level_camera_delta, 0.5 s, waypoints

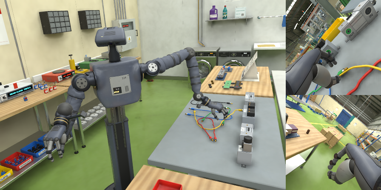R -402 534 823, -1 94 -35, -13 -35 -93, 19, tips 11 23 124, 20 37 119, 4 78 126, -10 41 60, -22 40 54. L 498 724 1463, 34 94 0, -83 30 46, 32, tips 15 -23 124, 24 -70 125, 7 -71 125, -10 -40 66, -22 -39 60. Base. Camera 778, -3 33 94, 100 8 0

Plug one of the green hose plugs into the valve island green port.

R499500500500500500499t500500500i500501500r500500500l501500499 L508507500501500511496t500495499i500503500m500502500r500500500l500500500 B500500500
